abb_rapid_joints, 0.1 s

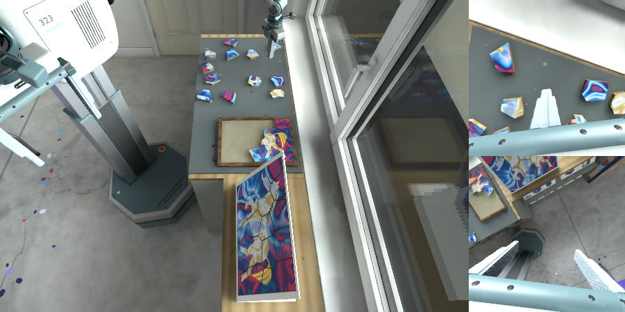R joints 130 50 -99 118 -57 98 -112, 457 -250 561, 0 0 -100, 0 -100 0, 128. L joints 74 85 -112 81 -85 51 58, 400 719 70, 0 0 -100, 89 -45 0, 0. Torso joints 934. Base. Camera 905 -302 1004, -29 40 -87, 81 58 0
T_ROB_R: MoveAbsJ [130.2,50.1,-99.1,117.5,-57.2,97.7,-112.4], vmax, fine, tool0;
T_ROB_R: g_MoveTo 128.0;
T_ROB_L: MoveAbsJ [73.6,84.7,-112.2,81.3,-84.8,51.4,58.0], vmax, fine, tool0;
T_ROB_L: g_MoveTo 0.0;
Set_torso [934.3];
Set_base [0.0,0.0,0.0];

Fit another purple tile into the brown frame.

T_ROB_L: MoveAbsJ [73.6,84.7,-112.2,80.7,-84.4,51.5,57.3], vmax, fine, tool0;
T_ROB_L: g_MoveTo 20.0;
